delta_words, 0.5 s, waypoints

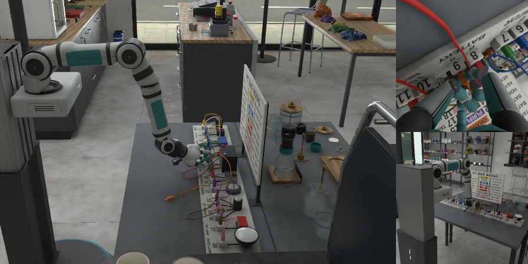R 69 971 1686, 77 53 35, 50 -85 20, 38, tips 0 28 100, 13 3 141, 16 21 108, -16 21 108, -11 3 141. Base. Camera 1022, 1 44 90, 100 -2 0

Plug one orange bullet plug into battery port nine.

R left 1 down 7 away 3 cw 20 close 1t500500501i488495495m500500500r500500501l511497495 B500500500
